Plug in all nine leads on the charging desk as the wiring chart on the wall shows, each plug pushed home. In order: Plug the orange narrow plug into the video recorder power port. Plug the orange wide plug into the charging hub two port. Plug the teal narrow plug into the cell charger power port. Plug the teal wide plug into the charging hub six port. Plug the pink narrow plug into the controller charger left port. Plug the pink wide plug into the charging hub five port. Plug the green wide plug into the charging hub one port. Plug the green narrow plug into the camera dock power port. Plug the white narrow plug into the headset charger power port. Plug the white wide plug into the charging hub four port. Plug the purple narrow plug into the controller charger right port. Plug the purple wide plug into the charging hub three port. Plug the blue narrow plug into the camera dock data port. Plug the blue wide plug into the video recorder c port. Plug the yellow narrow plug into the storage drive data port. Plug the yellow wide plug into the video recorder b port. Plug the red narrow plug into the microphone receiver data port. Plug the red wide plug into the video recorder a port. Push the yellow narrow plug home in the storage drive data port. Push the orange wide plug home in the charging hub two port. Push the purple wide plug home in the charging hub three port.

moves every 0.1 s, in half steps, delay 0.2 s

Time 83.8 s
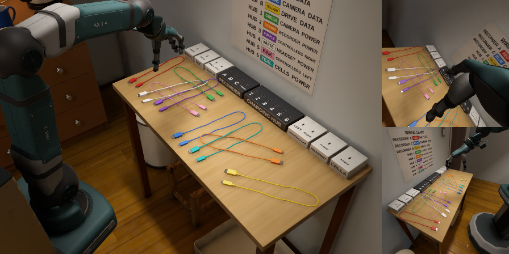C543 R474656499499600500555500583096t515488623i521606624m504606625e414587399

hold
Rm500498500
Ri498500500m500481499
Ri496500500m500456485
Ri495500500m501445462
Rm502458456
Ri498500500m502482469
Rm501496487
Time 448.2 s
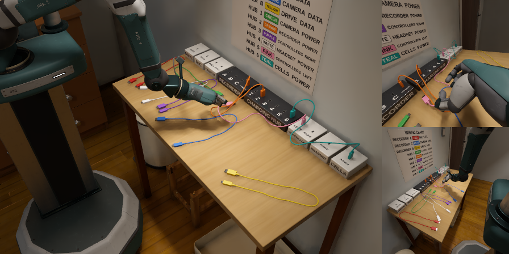C543 R509701508550566556574500433014t517526606i517568608m507543574e433584497

B445500499
B453500500
B463500500
B475500500
B488500500
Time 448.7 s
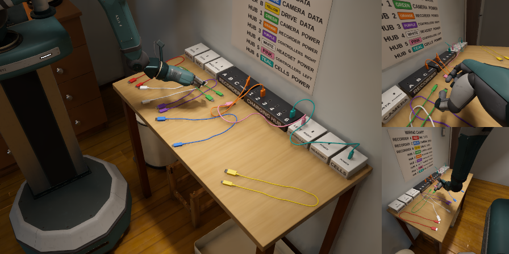C543 R494700532550566556574500433014t517526606i517568608m507543574e419584520

hold
hold
hold
hold
R536508480500504500500
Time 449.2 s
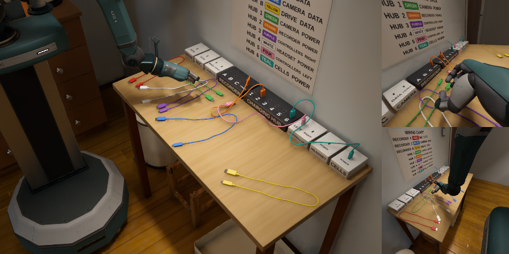C543 R492701536550566556574500433014t517526606i517568608m507543574e417584523

R576516461500508500500
R592522454500508500500
R590522455500508500500
R581528460500506500500
R569538466500506498500
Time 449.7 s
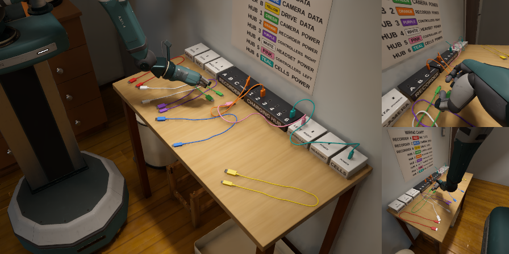C543 R507704529553566554571500430015t517526606i517568608m507543574e421593519

R544542482
R521536496
R506522499500500500500
hold
hold
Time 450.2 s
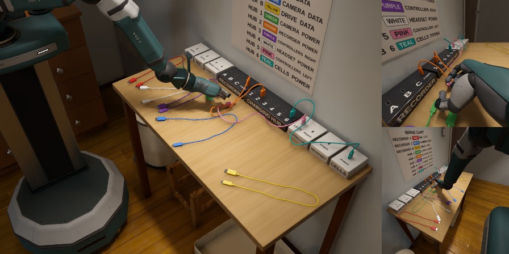C543 R520713525555565552569500428015t517526606i517568608m507543574e423607517

hold
hold
hold
R492490513489492506500
R481482527479482512500
R472478531477478516500
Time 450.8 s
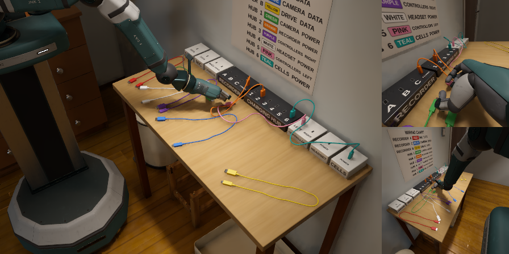C543 R519713526552568552571499429015t517526606i517568608m507543574e423605518

R468480529477478516500
R467482522477478516500
R463484522477478516500
R460484519479478516500
R458486519479476516500
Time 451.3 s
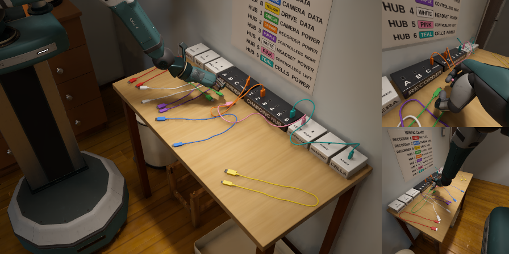C543 R510709532532584543584496446015t517526606i517568608m507543574e421593521

R458486517479476516500
R463486515481476515500
R476492510488484510500
R491498504
hold
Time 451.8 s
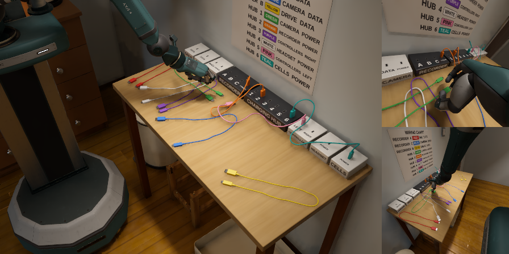C543 R499706535513594532593499463015t517526606i517568608m507543574e417584523

hold
R520490467500506500500
R541482430500512500500
R548480413500516500500
R548480413500516500500
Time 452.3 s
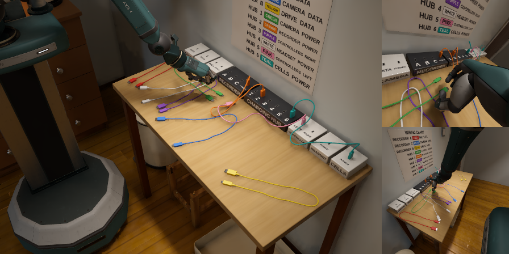C543 R504704528514594531592500460015t517526606i517568608m507543574e418584520

R548478413500514500500
R549478411500514500500
R549478409500514500500
R546482417500512500500
R528488446
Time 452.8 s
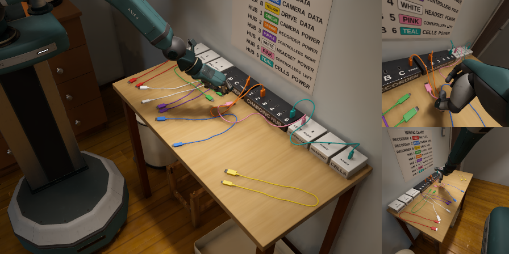C543 R517699506518594530585500448015t517526606i517568608m507543574e419589509

hold
hold
hold
hold
R500500498500500500500
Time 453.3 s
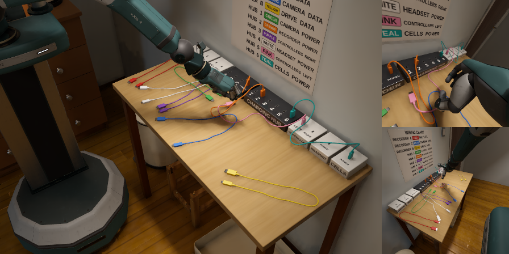C543 R521697499519594529584500445015t517526606i517568608m507543574e419591507

R501506508505506495500t501505500i501495500
R502520523513514486500
R506530536520518479500t500504500i500495500
R507534540523520476500t500502500i500496500
R505536538525520476500
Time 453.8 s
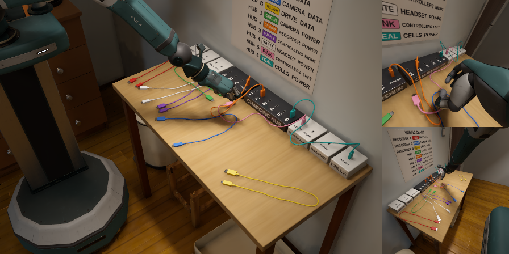C543 R522701503529589535579498439008t518530606i518563608m507543574e420594508

R505536538527518476500t500502500
R507542540527516476500t500501500
R509550540526514478500t500501499i501497499m500500499
R509550530521510484500t500501500i500499500m499500500
R509546518512504490500t500501499i500498499
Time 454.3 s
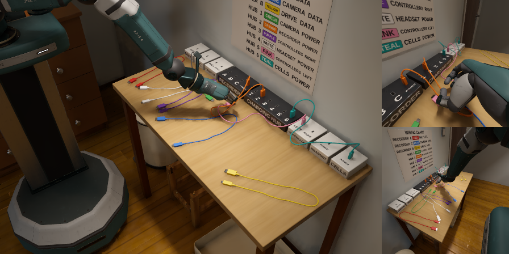C543 R525711514552571548568499426004t518533606i518560608m507543574e423606512

R506538509t500501500i500501500m500500501
R504526503500500498500i500501500
R502514500t500500501
hold
hold
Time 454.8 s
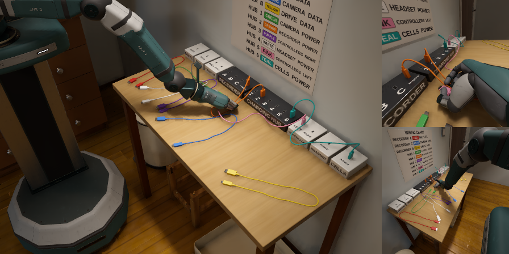C543 R527719517556566550566500425003t518534606i518560608m506543574e424617514

hold
R493502505
R490504510500498500500
R492506509
R497508504
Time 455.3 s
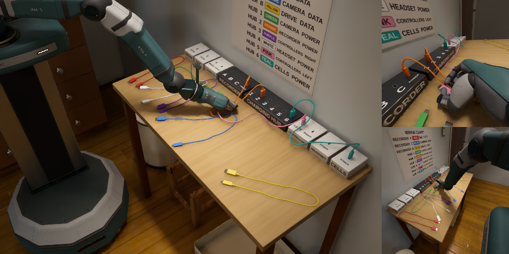C543 R526720518556566550567500425003t518534606i518560608m506543574e424616514

hold
R498506502
R494504509
R489504514500498500500
R485504518500498500500t498499501i499499500
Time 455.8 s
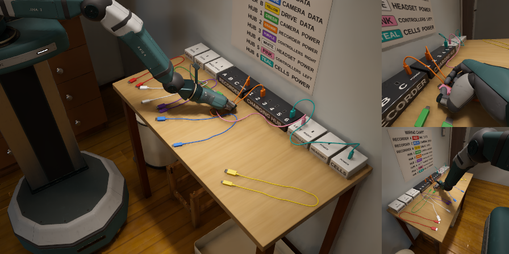C543 R525720519556565551567500426002t519535606i518561608m506543574e424616515

R484504519500498500500
R484504521500496500500
R486504522t498498501i500498500
R489506514t498498501
hold
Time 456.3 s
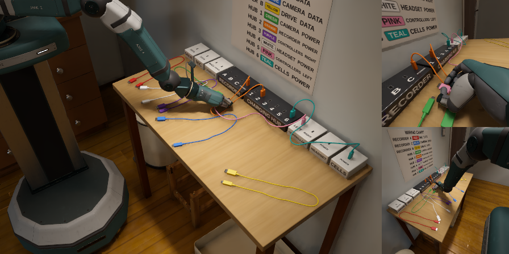C543 R521720524555565552569499427003t518535606i518561608m506543574e424614517

Ri500497499
R498506502500500502500t497498502
hold
Ri500497498
R498506502
Rt498498501
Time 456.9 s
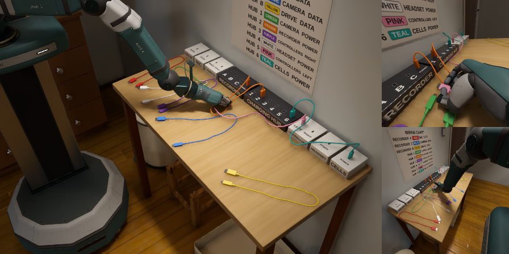C543 R521720524555565552569500428003t518534606i518561609m506543574e424614517

R496506501t498493501i500502499
R487494496t498490500i499506499
R474478489500502500500t498489501i499507499
R463468481500504500500t500497499i499505500
R455476480500504500500t501501499
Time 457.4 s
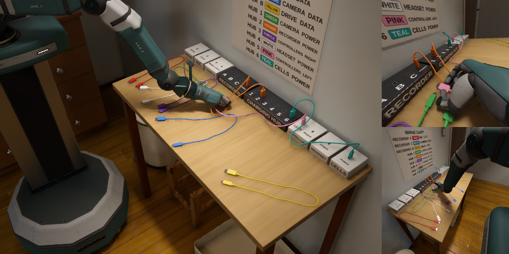C543 R519719524555566552569500427013t516526607i518564607m506543574e424610517

R470488486t502503499i500501501
hold
hold
R500500502
R502500502
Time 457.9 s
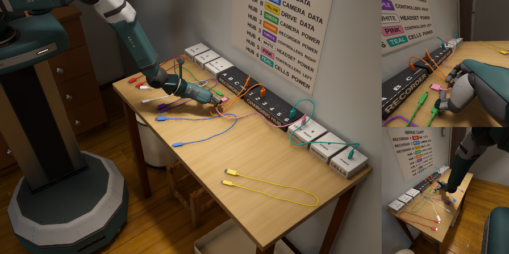C543 R512715520556566551567500426015t517526606i517568608m506543574e423604515

R519508508497498504500t500502499i500497499m500500499
R538518515495494507500t499500500i499500500m500501500
R542522516495494507500t500502499i500498499m500500499
R532522512495494505500t500500501i500500501m500500501
R517520505
R506518501
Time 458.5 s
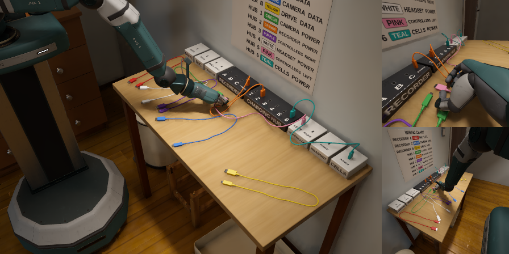C543 R519719523551569551570501429013t517527606i517567607m506544574e424611517

R500516498
R500510498500500500500
Rt500500499
Ri500501499m500501500
Rt499500499
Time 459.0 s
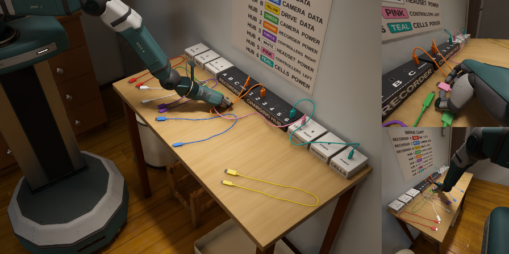C543 R521722524550570550571500429013t518527607i517566608m506543574e424614517

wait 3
R498508502t499505501i500496501
hold
Ri500496500m500500501
Ri501495500
Rt500502500i501495500
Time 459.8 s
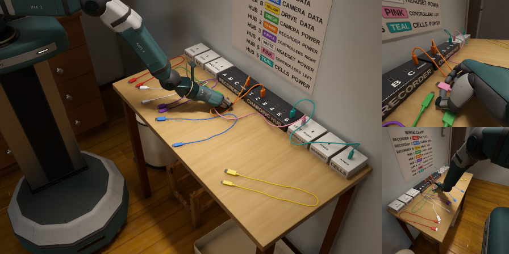C543 R521722523550570550571500429008t518530607i518564608m506543574e424614517

Ri501495500
Rt500500499i500498499
Rt500503498i500496498m500500498
Rt500506497i501493496m500500497
Rm500500497
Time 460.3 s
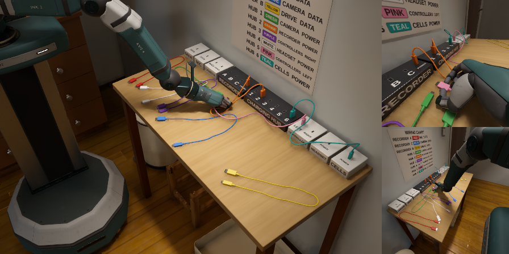C543 R521722523550570550571500429006t518531606i518561608m506543574e424614517

R497508504m500500497
Rm500500497
Rm500500497
Rm500500497
hold
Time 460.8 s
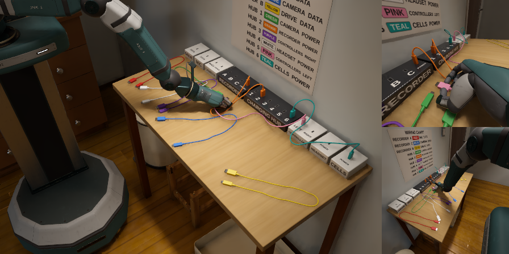C543 R521722523550570550571500429005t518532606i519561608m506544569e424614517

Rm500500497
R497508504504502499500
R497508504512508490500
R495508503517510485500m501500497
hold
hold
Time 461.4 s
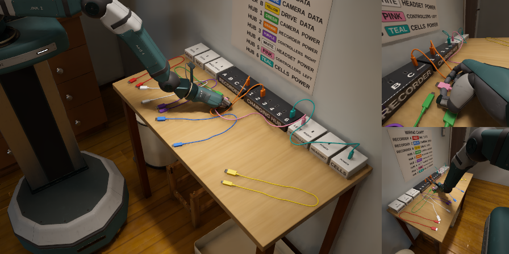C543 R521722523557563552568500427005t518533606i518561608m506545566e424616517

Rm500500497
hold
hold
hold
Rt500508497i501491496
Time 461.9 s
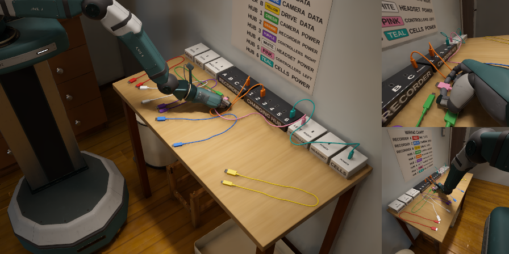C543 R521722523558562553567500426006t518533606i518561608m506546564e424617517

R498506502t501508496i502490495
R498500502
R496492501t501509496i502490495
R496480499
R494470501t500506498i500492497
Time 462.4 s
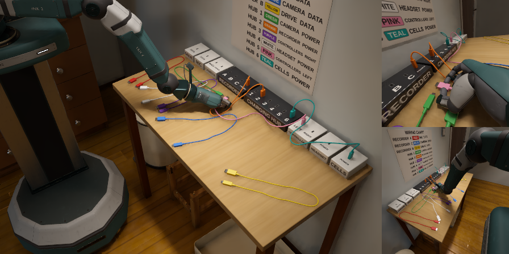C543 R521721524558562553567500426005t518533606i519561608m506545563e424616517

R482464511t500503499i500494498
R469460527500496500500
R452464550500492500500t500504498i501494497
R444472563500490500500t501506497i502493496
R463484544i502492496
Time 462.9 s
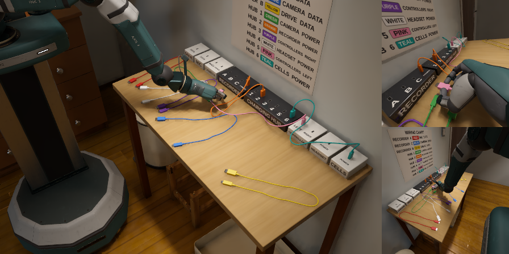C543 R514712529556562555569500428005t518533606i518560609m506545563e423604519

R486494520t501507497i502491495
Ri501492496
R499500504500500500500t500504498i500494497
R500500502
hold
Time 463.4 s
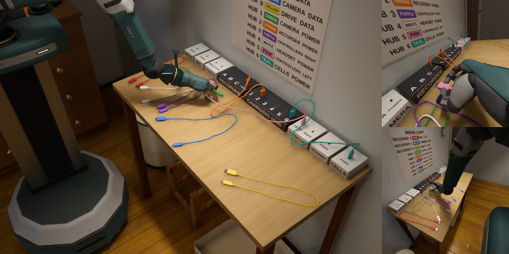C543 R509710534555562557572501430005t518533606i518560609m506545563e422600522

hold
B500500504
B500500511
B500500515
B500500511
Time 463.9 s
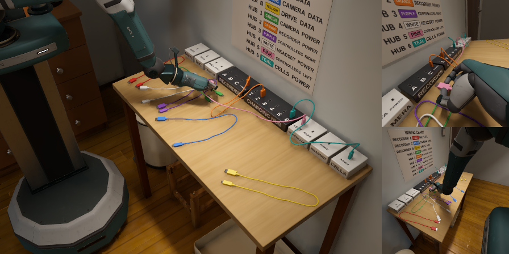C543 R509710537554562557572501431005t518533606i518560609m506545563e422600523

R500500500 B505500504
B516500500
B530500499
B541500499
B550500499
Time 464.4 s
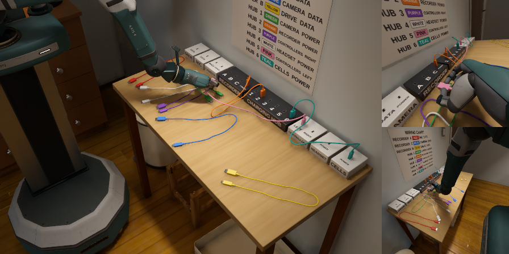C543 R512710535553562558574500433005t518533606i518560609m506545563e426600520

B558500500
B563500500
B565500500
B564500500
B561500500
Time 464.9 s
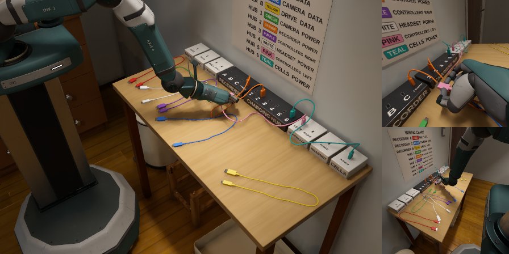C543 R530710509553562558574501432005t518533606i518560609m506545563e443600494

B555500500
B547500500
B536500500
B524500500
B511500500
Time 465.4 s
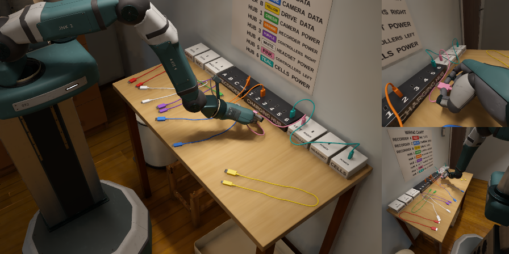C543 R545711486553562558574501432005t518533606i518560609m506545563e458600471

hold
hold
hold
hold
R487502473500504500500
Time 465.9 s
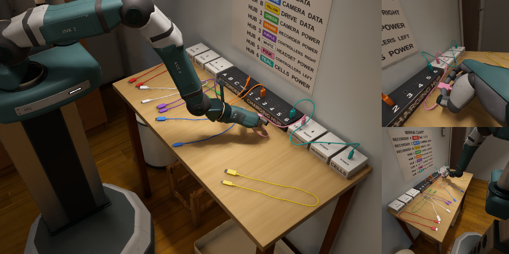C543 R546710484553562558574501432005t518533606i518560609m506545563e460600469

R475502447500508500500
R471502436500510500500
R473504435500512500500
R473506437500512500500
R471506434500512500500
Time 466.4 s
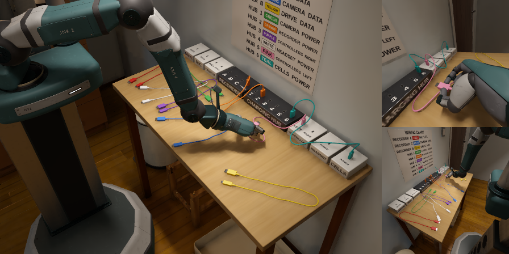C543 R541711472557562554569501427005t518533606i518560609m506545563e460598463

R471504434500512500500
R471504436500512500500
R472506439500512500500
R477504444500510500500
R483502457500508500500
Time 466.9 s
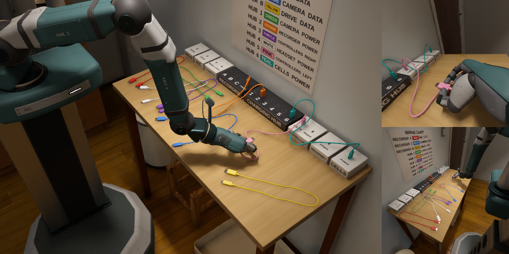C543 R534712455563562548560501420005t518533606i518560609m506545563e459597454

R488500471500506500500
R493500494500502500500
R501500516500496500500
R506498538500492500500
R509494553500490500500
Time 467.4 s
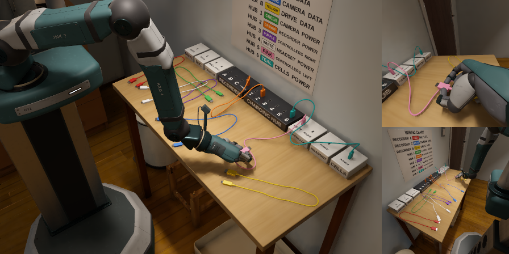C543 R531713450564562546558501418005t518533606i518560609m506545563e459597451

R517490565500488500500
R528486571500486500500
R538482570500486500500
R545478565500488500500
R548476562500490500500
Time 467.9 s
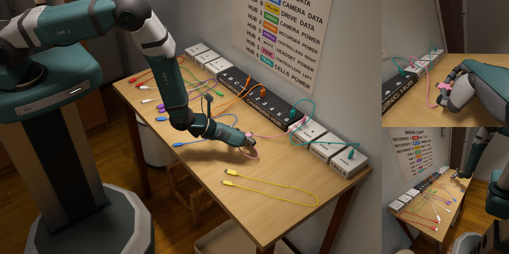C543 R537710467559562553566501425005t518533606i518560609m506545563e459596460

R551476558500490500500
R553474557500490500500
R550476552500492500500
R532484531
R510494512500498500500t500505498i501493496
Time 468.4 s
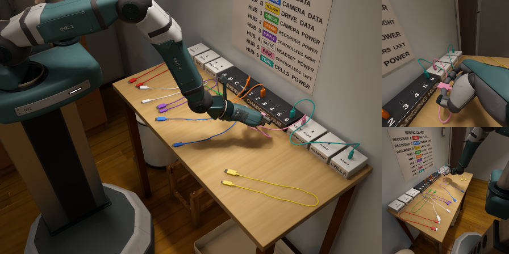C543 R551704482553562558573501432005t518533606i518560609m506545563e459596468

Ri501494497
Rt500504498
R500498498498498500500
R502496498487492501500
R503492497474486505500
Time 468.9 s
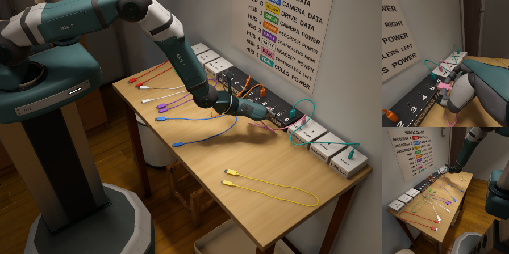C543 R552703484553562558574500433005t517533606i518560609m506545563e459595469

R503490497468482505500
R504490499468480505500
R504490499470480508500
R502490498470480508500
R504490499470478506500
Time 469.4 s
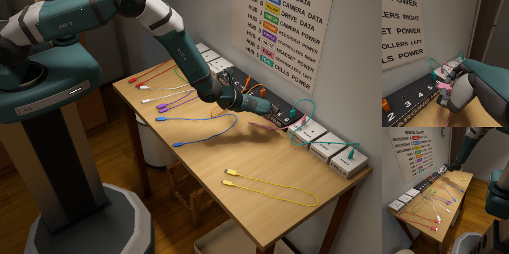C543 R552701483541579547584488447005t517533606i518560609m506545563e458592468

R504490499470478506500
R504490499470478506500
R504490499470478506500
R504490499470476506500
R504488499472476506500
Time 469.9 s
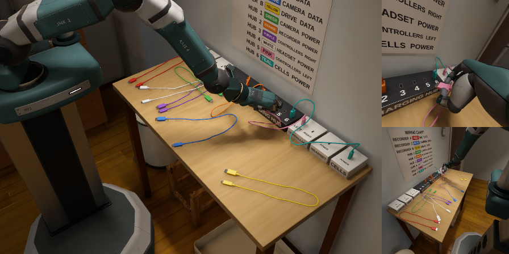C543 R553700482528591529593481469005t517533606i518560609m506545563e457588468

R504490499472476506500
R504490501472476506500
R504490501472476506500
R506492501474474507500
R508492502474474507500
